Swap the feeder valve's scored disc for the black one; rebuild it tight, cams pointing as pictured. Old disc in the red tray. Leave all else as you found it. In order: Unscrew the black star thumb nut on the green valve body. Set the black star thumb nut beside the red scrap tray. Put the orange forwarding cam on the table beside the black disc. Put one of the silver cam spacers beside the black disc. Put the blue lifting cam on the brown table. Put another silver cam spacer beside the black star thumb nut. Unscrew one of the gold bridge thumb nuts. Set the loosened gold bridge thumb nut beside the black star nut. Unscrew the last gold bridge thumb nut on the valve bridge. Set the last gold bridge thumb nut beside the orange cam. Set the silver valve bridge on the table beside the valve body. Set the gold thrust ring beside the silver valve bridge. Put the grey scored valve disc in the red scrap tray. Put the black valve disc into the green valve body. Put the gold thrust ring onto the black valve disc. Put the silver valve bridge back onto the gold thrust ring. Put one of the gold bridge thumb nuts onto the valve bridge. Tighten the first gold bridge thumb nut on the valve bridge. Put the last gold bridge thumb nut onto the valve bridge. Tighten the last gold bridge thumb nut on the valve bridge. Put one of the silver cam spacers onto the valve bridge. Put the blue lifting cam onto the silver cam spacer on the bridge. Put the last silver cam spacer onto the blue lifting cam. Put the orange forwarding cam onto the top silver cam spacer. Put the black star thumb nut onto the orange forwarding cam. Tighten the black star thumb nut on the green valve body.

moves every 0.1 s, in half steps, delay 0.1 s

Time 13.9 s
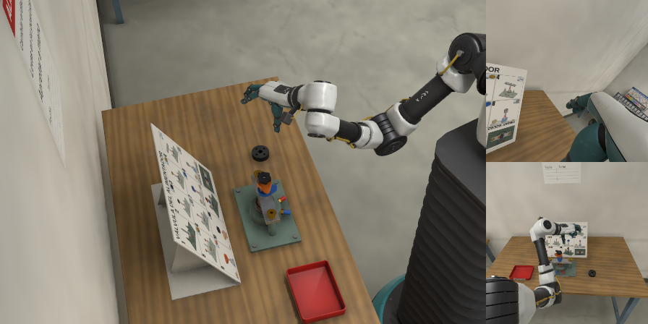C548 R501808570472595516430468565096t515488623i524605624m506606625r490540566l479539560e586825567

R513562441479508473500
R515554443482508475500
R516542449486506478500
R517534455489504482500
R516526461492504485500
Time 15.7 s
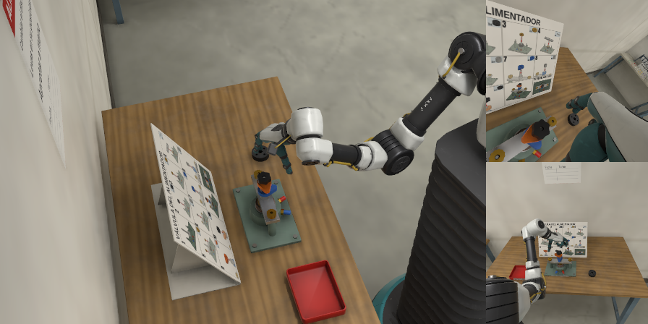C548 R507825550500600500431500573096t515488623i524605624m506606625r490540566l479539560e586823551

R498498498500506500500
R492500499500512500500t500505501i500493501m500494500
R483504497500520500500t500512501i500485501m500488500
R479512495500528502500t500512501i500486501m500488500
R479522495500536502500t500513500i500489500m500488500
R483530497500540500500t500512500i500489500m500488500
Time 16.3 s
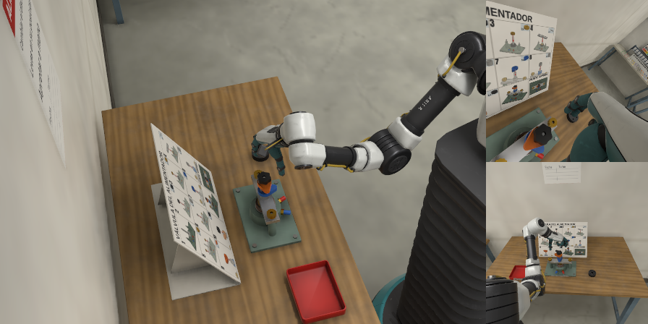C548 R503827550500600500444500583078t515499624i524591626m506595625r490540566l479539560e583819549

R489532498500540500500t500513500i500489500m500488500
R495534497500536502500t500502500i500501500m500496500
R502538498500532502500t500514499i500496499m500495499r500500499l500500499
R504544499500526500500t500503500i500497500m500495500r500499500l501500500
R504536499500514500500t500504500i500495500r500500501
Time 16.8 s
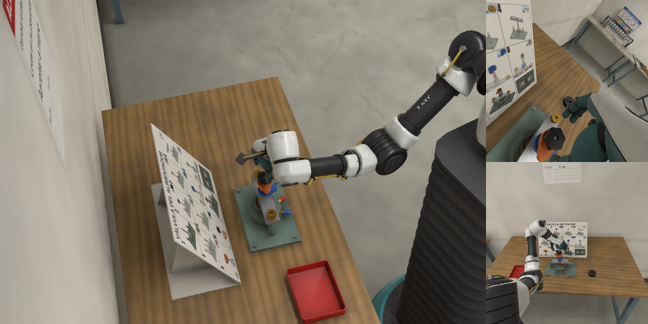C548 R501837550500600500472500596052t515515624i524582625m506582625r490540566l478539559e580817546

R502526500500506500500t501510499i500494500m500494500r500500499l501500500
Rt502526494i499487498m500488497r500500497l500500498
Rt500498500i500501500m500501500r501500500l499500500
R504496499t499492501r500500501l500500501
Rt499489502
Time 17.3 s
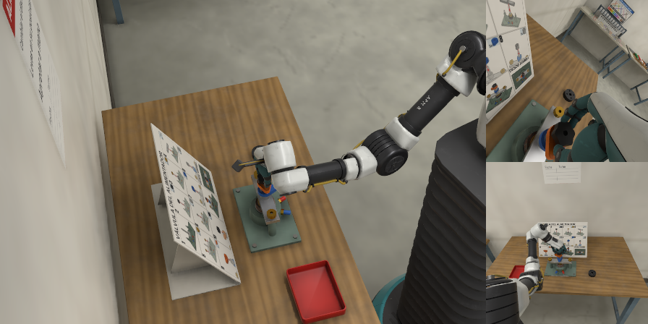C548 R501842549500600500477500597037t515522624i523574625m506574624r490540565l478539559e581817546

Rt500494500
R502496500t500512500i500488500m500488500
Ri500488500m500488500
Ri500489500m500489500
R502496500t501507498i500499499m500500499r500500499l500500499
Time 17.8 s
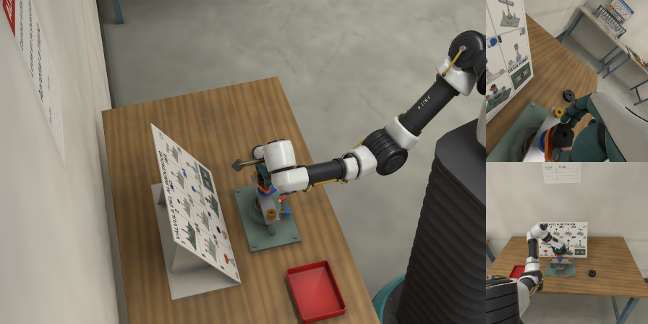C548 R501842549500600500477500597033t514522625i524570626m506569626r490540566l479539560e581817546

Rt502520494i499492497m500495496r500500497l500500497
Rt504532488i498486495m500489494
R502496502500484500500t504533488i498485496m500487495r500500497l501500497
R502494502500454500500t505534487i498482495m500485495r500500497l501501497
R500494502500424502500
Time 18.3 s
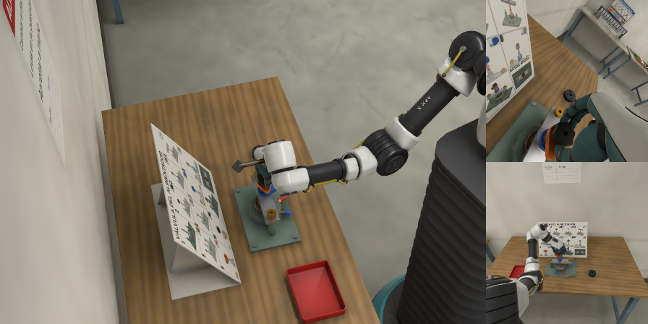C548 R501842549500600500470500595029t515525624i524569625m506568624r490540563l479539556e583819548

R500494502500400502500r500500497l500501498
R498494498500388502500t498533487m500488495r500500497l500500498
R495494497500384502500t495533487m500489496l500500498
R497494496500382502500
R500494498500384502500t498532489i497483495r500501498l500501498
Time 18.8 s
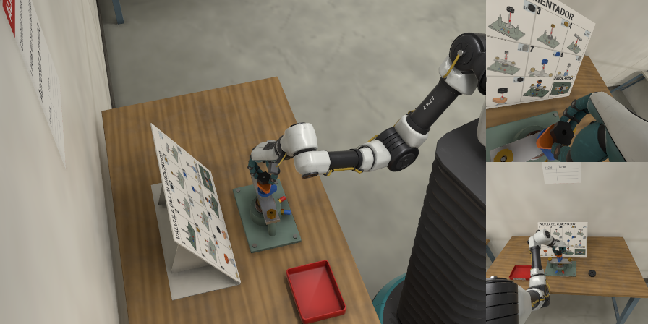C548 R501842550500600500408500539029t516524624i524569625m506567624r490540559l479540553e592829565

R502496498500384500500t501530490i497485496m499488496
R502496498498384500500t502528491m499489496
R502496498498384500500t502526492i498486496m500490496r500501499l500501499
R504496499498384500500t502525493i499487497m500491497
R504496499500384498500r499502499
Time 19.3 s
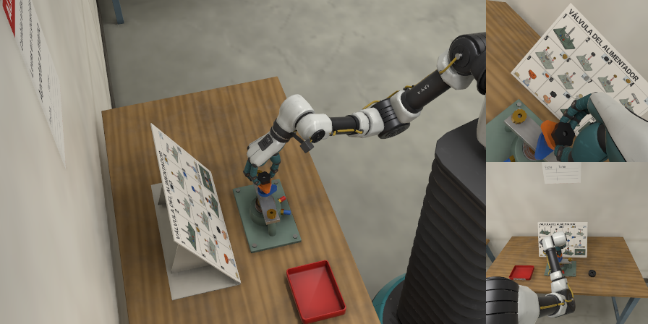C548 R501842550500600501417500444029t514524624i524569625m506568625r490541557l478541551e587822593

R504496497500386498500t502526492i498486496m500489496
R504496497498386498500
R504496499498384498500
R504496499500394500500
R504496499500404500500t503528491i498485496m500488496
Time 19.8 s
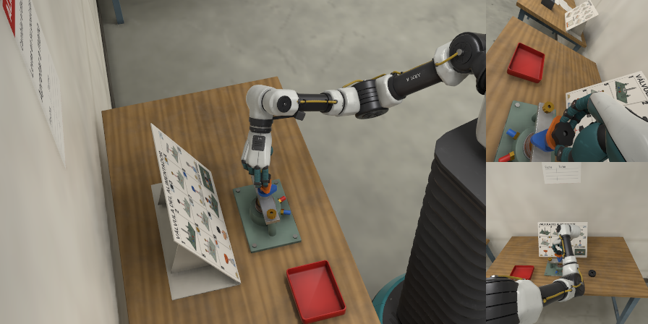C548 R500842550500600500501500400029t513525624i524569625m506568625r490543556l478542551e571809587

R506496499500432500500
R506496499500464500500t504528490i498484495
hold
hold
Rt504529490
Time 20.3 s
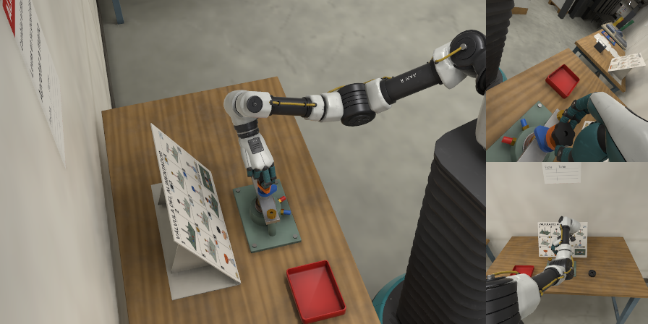C548 R500842549500600499540499408029t513524624i524569625m506568625r490543556l478542551e565804579

Rt503523494i499488497m500491497
Rt501508498i500496499m500497499
R506496499502508500500t500499500i500501500m500501500
R506496501502534500500t500497500i500504500m500503500
R504496501500564500500t500496500i500506500m500505500
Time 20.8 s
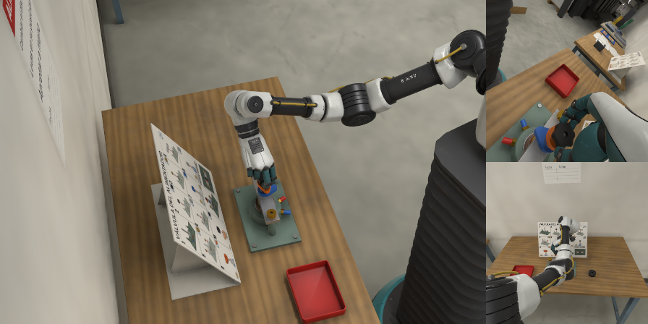C548 R501842549501600500533500406034t512521624i524570625m506569625r490543556l478542551e567805581

R504496501500590502500t502492500i500509500m500510500r500500503l500498504
R504496499500606502500t502494500i500505500m501509500r500499504l500499503
R504496497500614502500t502497500m501504500r500498507l501498506
R501494496498616502500r500499504
R501494496498614502500r500501504l500500503
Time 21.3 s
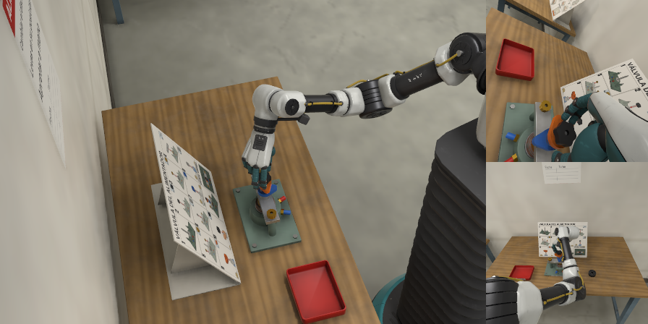C548 R501842550501600501448501414048t514515624i524578625m507578625r490541562l478539556e583817596

R501496496498614502500r500500502l500500502
R501496496498614502500r500500502
R502496498500616502500l501499502
R502494498502616502500r500499501
R502496498502616502500r500499501
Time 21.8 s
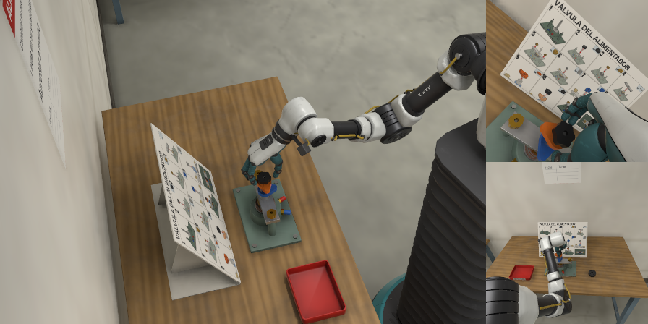C548 R501842550501600499400501495047t515515624i524578625m507578625r490541565l479539559e592828576

R504496497502616502500
R504496497502614502500r500500501
R502494498502614500500
R502494498502612500500
R502494500502602500500
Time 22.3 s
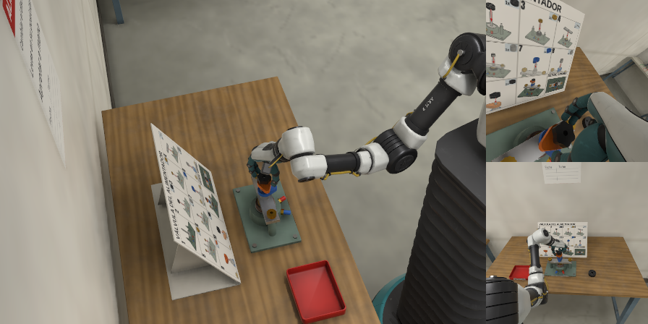C548 R501842549500600499441501581047t515515624i524577625m507578625r490540566l479539559e587823552

R502494500502584500500t500506500i500494500m500495500
R502494500502550500500t500512500i500488500m500489500
R504496499502520500500t500512500m500489500
R504496499t501504500i499499500m500499500
R504496499500496500500t501514496i499496498m499498498r500500498l500501498
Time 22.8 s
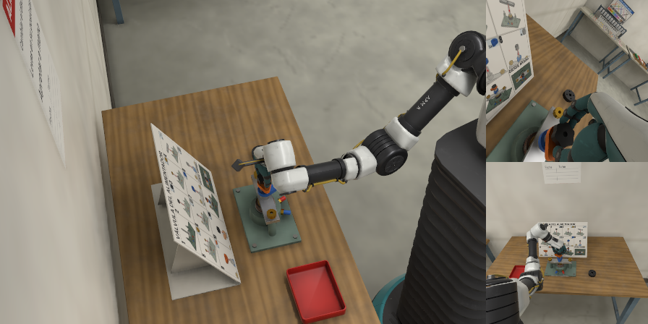C548 R501842549500600500477500597033t515522625i524570626m507570625r490540566l479539559e581817546

R504496499500468500500t502525492i498490497m499492496r500500497l501500497
R502496500500438500500t503531489i498486496m499488495
R502496502500410502500t502530489i498484496m500487496r500500497l501501497
R503496504500394502500t502532488i498481495m500484495r500500497l501500498
R503496504500384502500l500500498
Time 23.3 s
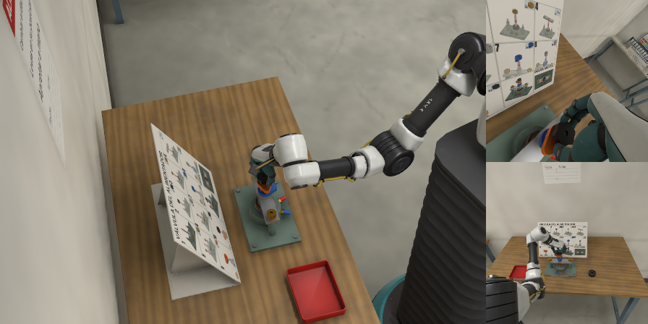C548 R501842549500600499429500571029t516525624i524570625m506570624r490540562l479540555e589825554

R502496502500384500500r500500497l500500498
R502496500500384500500l500500498
R502496500500384502500
R502496500500384502500i497483495r500501497l500501498
R502496500500384502500
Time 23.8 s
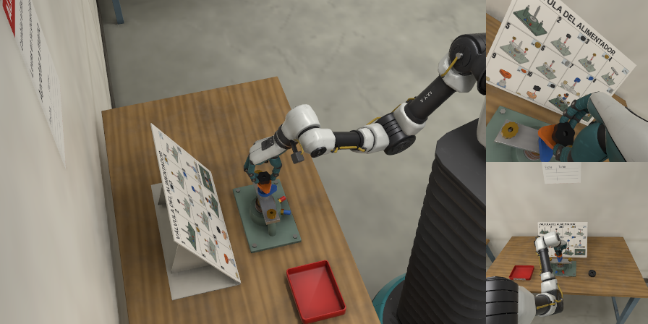C548 R501842550500600500402500481029t516525624i524569625m506569624r490540558l479540553e592828580

R504496499500384500500
R504496499498386500500t501532488i498483495m499486495r500501499l500501499
R502496500498386498500
R502496500498384500500
R502498498498384500500t501530489m500486495r499501499
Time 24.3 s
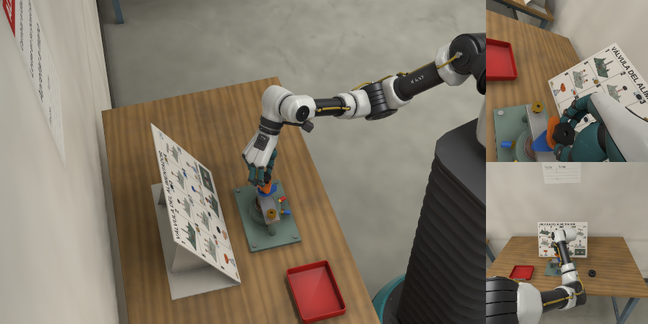C548 R501842550500600501462501408029t515525624i524569625m505569625r490542556l478541551e580815595

R502498498498386500500
R502498498500396500500
R504496497500414500500
R504496497500448500500
R504496499500478500500
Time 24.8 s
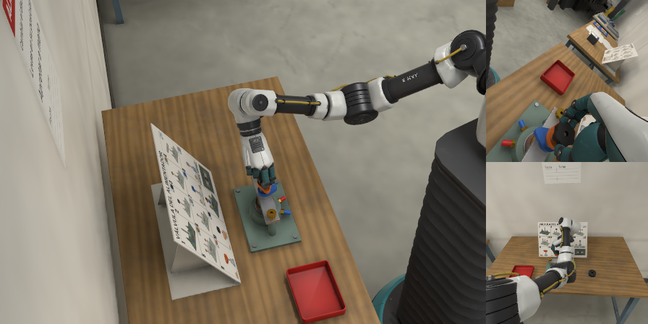C548 R501842550500600500538500407029t514525624i524569625m506569625r489542556l478541551e566804579

hold
hold
Rt502523493i498488497m500489497
R504496497500506500500t501508498i499496499m500496499
R504496499500532500500t500499500i500501500m500501500
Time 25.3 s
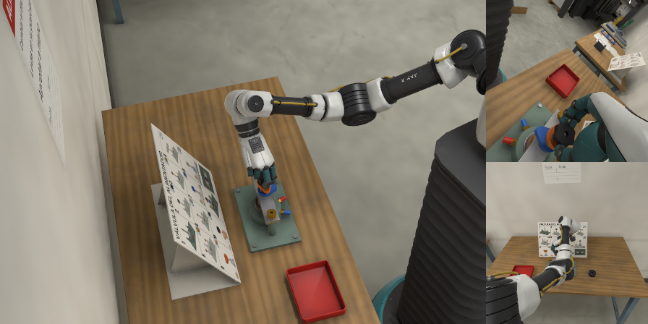C548 R501842550500600500538500408030t513524624i524569625m506569625r489542556l478541551e566804579

R504496499500562500500t500497500i500503500m500503500
R504496499500588500500t500496500i500505500m500505500
R502496500500604500500t501491500i500509500m500509500r500500503l500500503
R502496500500612500500t501493500i499509500m500508500r500499504l500499503
R504496497500614502500t501496500i499504500m500503500r501498507l501498506
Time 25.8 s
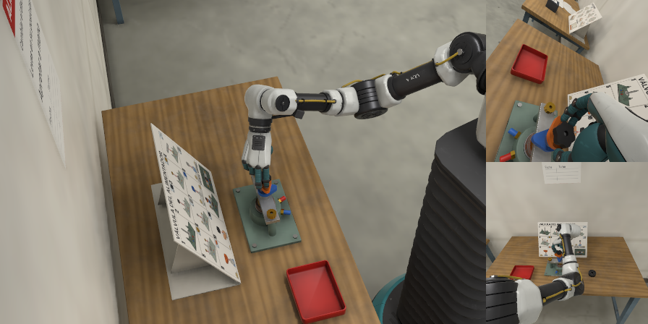C548 R501841550501600500466501406048t514516624i524578625m506579625r490542558l478541553e579814595

R503496495498614502500t501500500r500499504l501499504
R503498495498614502500i500498500r500500504l500500503
R502498498500614502500r500500502l500500502
R502498498502616500500r500500502
R502498498502616500500r500500502
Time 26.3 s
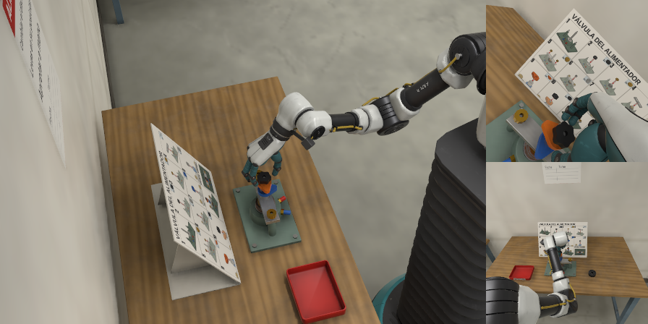C548 R501841550500600499403500476048t515515624i524578625m506578625r490541564l478540558e592827583

R502498498502614500500r500500502l501500501
R502498498502614500500
R502498498502614498500r500499501
R504498497502616498500l500499501
R504496497504614497500
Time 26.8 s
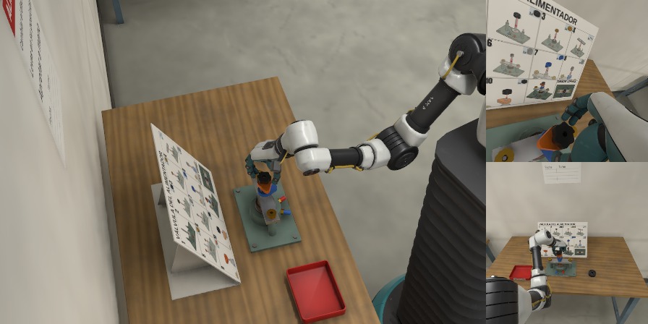C548 R501842550499600498427501568047t515515624i524578625m506578625r490540566l479539559e589826555

R504496497504600497500
R504496497502584498500t500506500i500494500m500495500
R504496499502552500500t500512500i500488500m500488500
hold
Rt500503500i500499500m500499500
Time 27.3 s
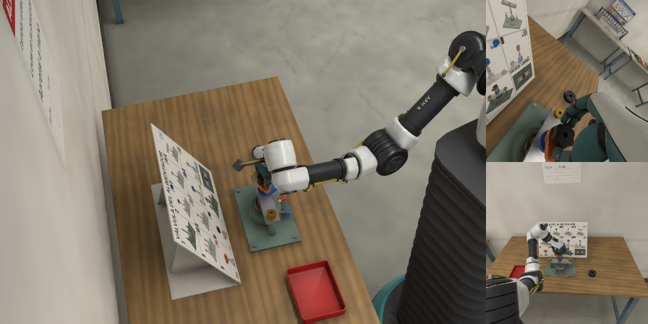C548 R501842550499600500477500597033t515522625i524569626m506569625r490540566l479539560e581817547

R504496499500496498500t501513497i499496498m500498498r500501498l500501498
R504496499500470498500t503526492i498489497m500492496r500500497l501500497
R504496499500438500500t503533488i498484495m500487494l501501497
R504494501500410502500t502531489m500488495r500500497l501501497
R502494502500394502500t502533488i498481495m499484495r500500497
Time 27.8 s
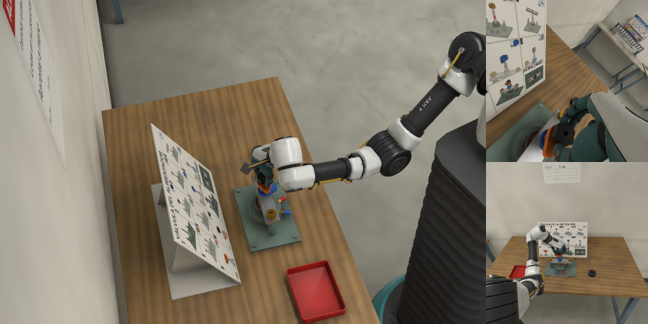C548 R501842549500600500444500583030t516525624i524570625m506569624r490540563l479540556e587823551

R502494502500388500500r500500497l500500498
R502494502500386500500r500500497l500500498
R502496500500384502500l500500498
R504496499500382502500m500486495r500501497l500501498
R504496499500382502500t501532488i498483495l500501498
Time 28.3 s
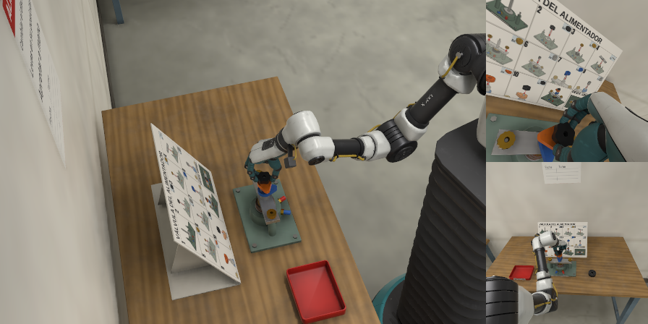C548 R501842550500600500400500500029t516524624i524569625m505568625r490540559l479540553e592829574

R504496499500384500500
R504496499500384500500t500530489i498484495m500487495r500501498l500501498
R504496499498384498500t500529490
R504496499498384498500
R502496500498384498500t501528490i498485495r499502499
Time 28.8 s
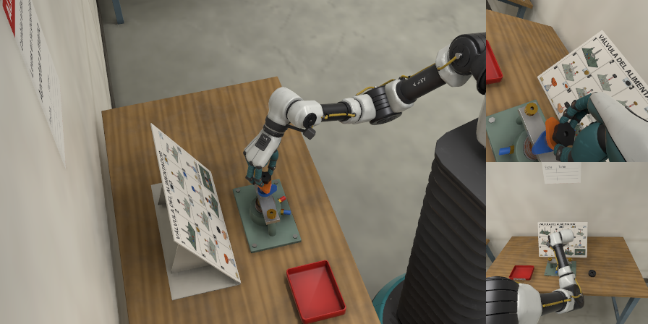C548 R501842550500600501445501417029t515525624i524569625m505569625r490542556l478542551e583817596

R502496500498384500500
R502496500498388500500
R502496500500398500500t502529490i498484496
R504496499500414500500t502531489i498483495
R504496499500446500500
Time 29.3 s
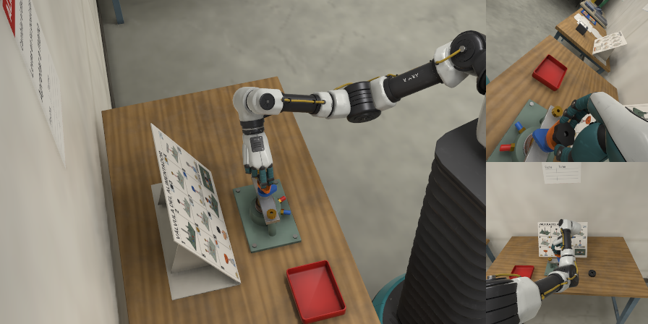C548 R501841550500600500530500405029t514525624i524569625m505569625r490543556l478542551e567806582

hold
R504496499500494500500
Rt503530490i497484496
hold
Rt501515496i499492498m500493498
Rt500501500i501500500m500499500
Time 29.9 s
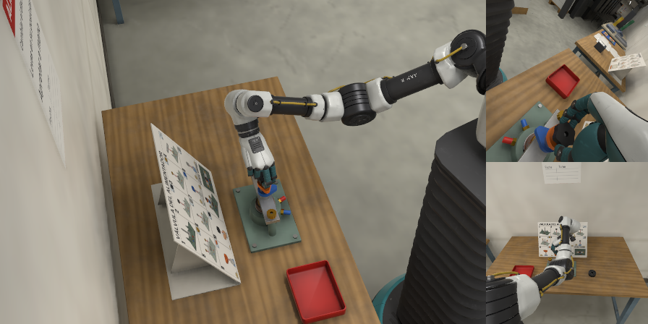C548 R501841550500600500540500408030t514524624i524569626m506569625r490543556l478542551e565804579

R504496499500518500500t500498500i501502500m500502500
R504496499500548500500t500497500i500504500m500504500
R502496502500578500500t500492500i499509500m500509500r500499502l500499501
R504496499500598500500t501492500i499509500m500510500r501497503l501498505
R504496499500610500500t501495500i499506500m501505500r500499505l500499504
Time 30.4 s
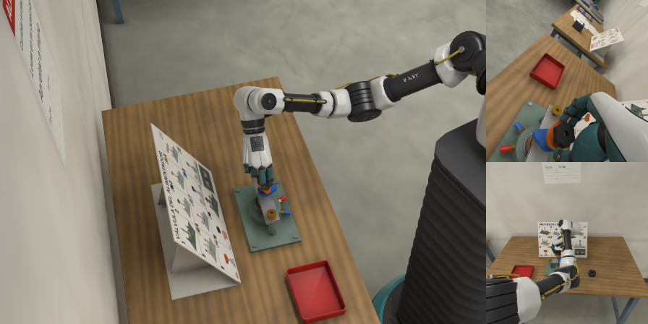C548 R501841550501600501494501400046t514517624i524577626m506578625r490542557l478541552e574811591

R505496495498612502500t501499500i499501500m501500500r500499503l501498504
R503496495498612502500r500501505l500499504
R503496495498614502500i500499500r500499505l501499504
R502496498500614500500r500499505
R502498498500614500500
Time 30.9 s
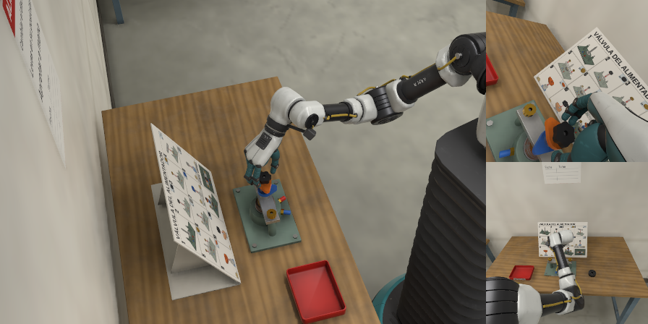C548 R501841550500600499414500448048t515515624i524578626m507578625r490540565l479539559e589823591

R502498498502616500500l500500501
R502498498502616500500
R502498498502614500500
R502498498504614499500
R502498498504614497500
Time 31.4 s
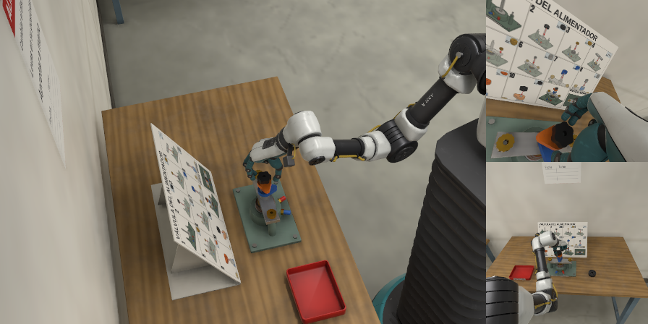C548 R501841550499600499410500544048t515515624i524578626m507578625r490540566l478539559e592828562

R503496495502614498500
R504496497502608500500
R504496497502596500500
R504496497502570498500t500512500i500487500m500488500
R504494497502534498500
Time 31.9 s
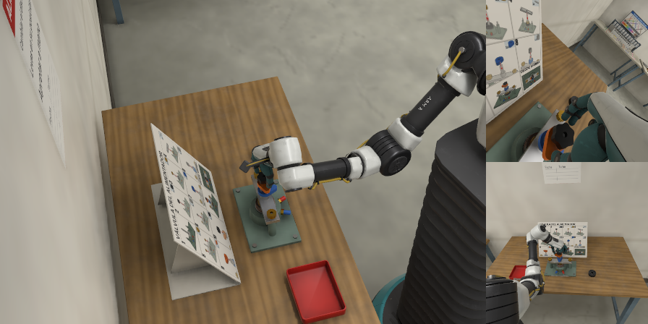C548 R501841550499600500473500596044t515517624i524576626m507576625r490540566l478539559e581818547

R504496499t500508500i500495500m500492500
R504496499500500500500t501509498i499496498m499497498r500500499l501500499
R504496497500484500500t502523493i498490496m499492496r500500497l501500498
R504496497500454500500t503534487i498483494m499486493l501500497
R504496499500424500500m500485494r500500497
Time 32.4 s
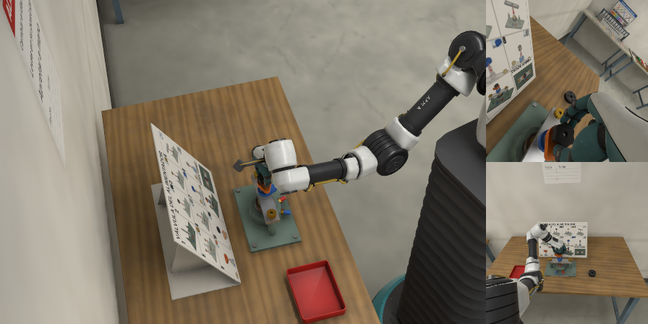C548 R501841549500600500464500593030t516525624i524570625m506570625r490540564l479539558e583819548

R504496501500402500500t502533488i498481495m500484494r500500497l501500497
R502494502500390500500t502532488r500500497
R502494502500386502500r500500497l500500498
R502496500500384502500r500500497l500500498
R502496500500386502500
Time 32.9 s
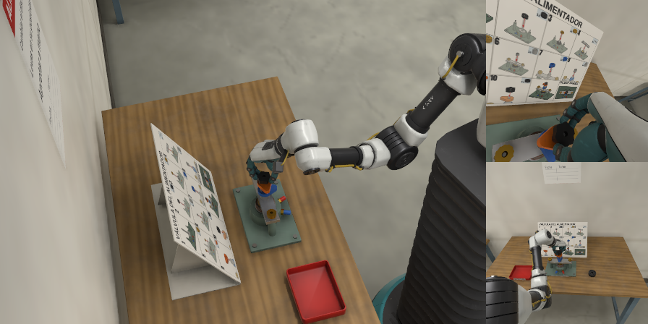C548 R501841550500600500404500529029t516525624i524570625m506569625r490540560l479539554e592829565

R502496500500386500500r500501497l500501498
R504496499500384500500
R504496499498384500500
R504496499498386498500
R504496499500386498500t501531488r500501499l500501499
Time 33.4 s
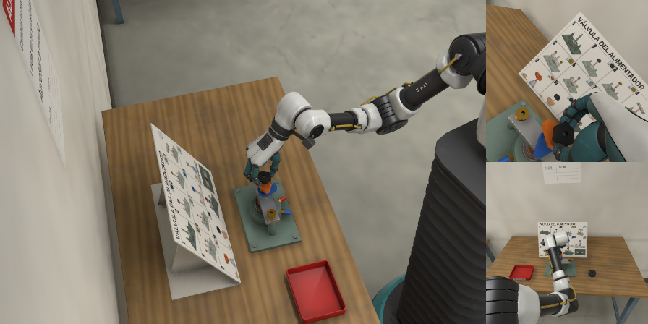C548 R501841550500600501423500436029t516525624i524570625m506570625r490541557l479540552e587822593

R504496499500386498500
R504496499498386498500
R502496500498386498500r499502499l500501499
R502496500500392498500
R504496499500404500500
